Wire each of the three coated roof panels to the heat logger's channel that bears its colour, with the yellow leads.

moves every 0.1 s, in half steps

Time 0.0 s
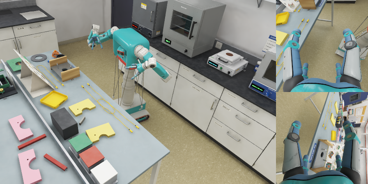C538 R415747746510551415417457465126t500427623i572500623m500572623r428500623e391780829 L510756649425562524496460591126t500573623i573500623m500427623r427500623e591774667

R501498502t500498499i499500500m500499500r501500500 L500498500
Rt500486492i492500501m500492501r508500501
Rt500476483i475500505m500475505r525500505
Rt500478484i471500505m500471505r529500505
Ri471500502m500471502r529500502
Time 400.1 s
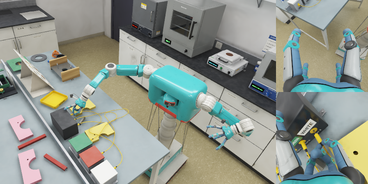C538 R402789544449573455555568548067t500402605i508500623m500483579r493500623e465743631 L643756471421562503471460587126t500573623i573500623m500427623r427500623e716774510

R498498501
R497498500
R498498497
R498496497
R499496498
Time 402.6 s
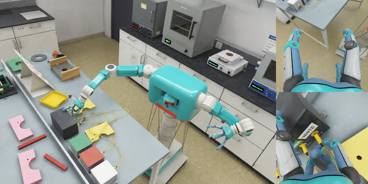C538 R400790542449573455555568548067t500402605i507500623m500483579r492500623e465744628 L643756471421562503471460587126t500573623i573500623m500427623r427500623e716774510

R491496489i497500499r503500499
R491496489r504500499
R490496487i498500499
R487496487i497500499
R486496485r504500499
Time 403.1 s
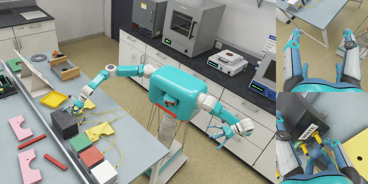C538 R399790542449574456555568549067t500402605i508500623m500483579r492500623e465745627 L643756472421562503471460587126t500573623i573500623m500427623r427500623e716774510

R488498484
R488500484
hold
hold
hold
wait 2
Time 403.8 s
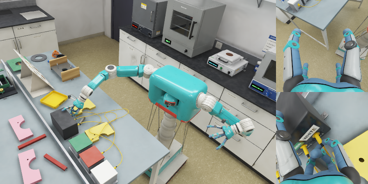C538 R399789541449573455555568549067t500402605i508500623m500483579r492500623e465745625 L643756472421562503471460587126t500573623i573500623m500427623r427500623e716774510

R492498493
R498498497
R500498500
R501498502
R502498503
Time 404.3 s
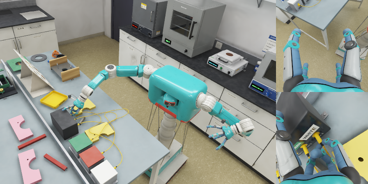C538 R399789541448573455554569548067t500402605i509500624m500483579r492500624e465744627 L643756471421562503471460587126t500573623i573500623m500427623r427500623e716774510

R504498505i497500499
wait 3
Rr504500499
hold
hold
Ri508500500r492500500
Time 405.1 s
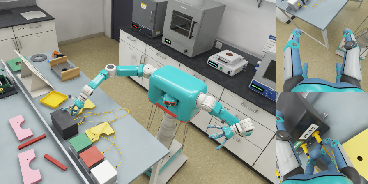C538 R399789542448573455555569548067t500402605i509500624m500483579r492500625e465744628 L643756471421562503471460587126t500573623i573500623m500427623r427500623e716774510

hold
Ri508500500r492500500
Ri504500500r495500500
Ri501500500r499500499
Ri499500500r501500499
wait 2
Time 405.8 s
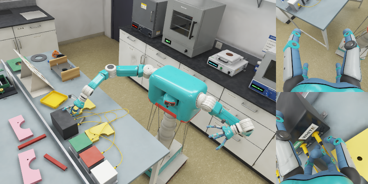C538 R399789542448573455555569548067t500402605i516500624m500483579r485500623e465744628 L643756471421562503471460587126t500573623i573500623m500427623r427500623e716774510

hold
R508480507
R515462513
R526446523
R535440531e501456547
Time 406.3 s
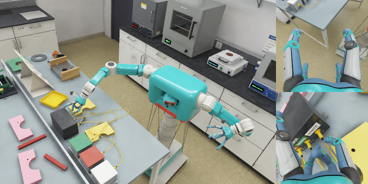C538 R403782545448573455555569548067t500402605i515500624m500483579r485500623e465741633 L643756471421562503471460587126t500573623i573500623m500427623r427500623e716774510

R545436541e503454559
R553436548
R558438551
R558438551
R558442551
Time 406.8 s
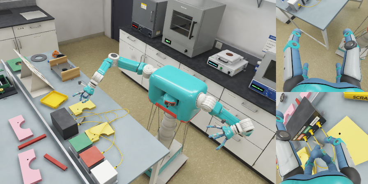C538 R418766558448573455555569548067t500402605i515500624m500483579r485500623e468730650 L643756471421562503471460587126t500573623i573500623m500427623r427500623e716774510

R557446550
R551454546
R545460541
R536468533
R528474526
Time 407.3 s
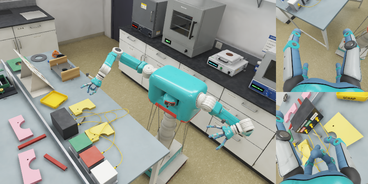C538 R430756569449573454555569548067t500402605i515500624m500483579r485500623e474722663 L643756471421562503471460587126t500573623i573500623m500427623r427500623e716774510

R517484515
hold
hold
R500498500501500502500
R500498500
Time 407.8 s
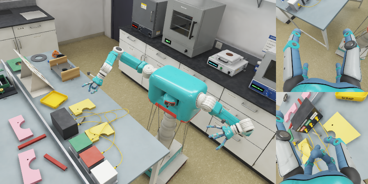C538 R432754570448573455555569548067t500402605i515500624m500483579r485500623e475721665 L643756471421562503471460587126t500573623i573500623m500427623r427500623e716774510

hold
hold
hold
Rt500521513i532500500m500524532r468500500
Rt500533517i543500500m500571545r457500500
Rt500525514i549500499m500581540r451500499
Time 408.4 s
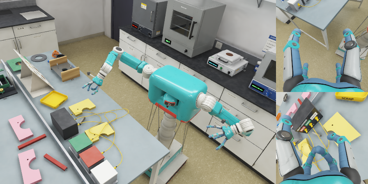C538 R431754570448573455554569548064t500411613i527500625m500489594r473500625e475721664 L643756471421562503471460587126t500573623i573500623m500427623r427500623e716774510

Rt500510507i537500498m500573517r463500498
Rt500501503m500538500
Rt500499501m500519496
Rt500498499
Rt500497499
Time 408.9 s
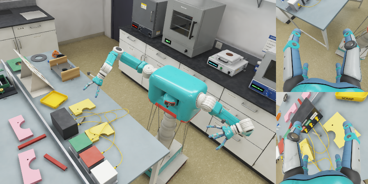C538 R431754570448573455554569548126t500428624i573500623m500571624r427500623e475721664 L643756471421562503471460587126t500573623i573500623m500427623r427500623e716774510

hold
Rt500500501
Rt500501500
hold
hold
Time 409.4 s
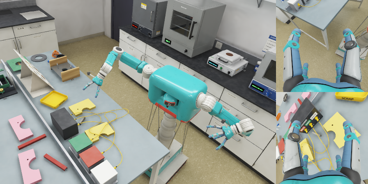C538 R431754570448573455554569548126t500427623i573500623m500573623r427500623e475721664 L643756471421562503471460587126t500573623i573500623m500427623r427500623e716774510

hold
hold
hold
hold
hold
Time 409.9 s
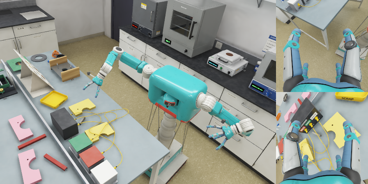C538 R431754570448573455554569548126t500427623i573500623m500573623r427500623e475721664 L643756471421562503471460587126t500573623i573500623m500427623r427500623e716774510

hold
hold
hold
hold
hold
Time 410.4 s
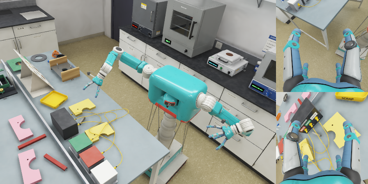C538 R431754570448573455554569548126t500427623i573500623m500573623r427500623e475721664 L643756471421562503471460587126t500573623i573500623m500427623r427500623e716774510

done
